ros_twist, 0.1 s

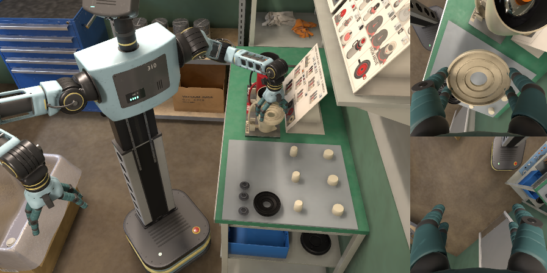R 381 -418 492, 0 0 -100, 0 100 0, 112, tips 19 -66 131, 19 66 131, -19 66 131, -19 -66 131. L 268 483 261, 1 0 -100, 22 98 0, 96, tips 19 56 131, 19 -56 132, -19 -57 131, -19 57 132. Base. Camera 1029 -362 1284, -58 38 -72, 58 81 -4

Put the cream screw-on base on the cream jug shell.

right_twist: {linear: {x: 0.000, y: 0.000, z: 0.000}, angular: {x: 0.00, y: 0.00, z: 0.00}}
right_gripper: {position: 0.112}
right_thumb: {thumb_x: 0.000, thumb_y: 0.000, thumb_z: 0.000}
right_index: {index_x: 0.000, index_y: 0.000, index_z: 0.000}
right_middle: {middle_x: 0.000, middle_y: 0.000, middle_z: 0.000}
right_ring: {ring_x: 0.000, ring_y: 0.000, ring_z: 0.000}
left_twist: {linear: {x: -0.152, y: 0.123, z: 0.064}, angular: {x: 0.00, y: 0.06, z: 1.67}}
left_gripper: {position: 0.082}
left_thumb: {thumb_x: 0.000, thumb_y: 0.000, thumb_z: 0.000}
left_index: {index_x: 0.000, index_y: 0.000, index_z: 0.000}
left_middle: {middle_x: 0.000, middle_y: 0.000, middle_z: 0.000}
left_ring: {ring_x: 0.000, ring_y: 0.000, ring_z: 0.000}
cmd_vel: {linear: {x: 0.000, y: 0.000}, angular: {z: 0.00}}
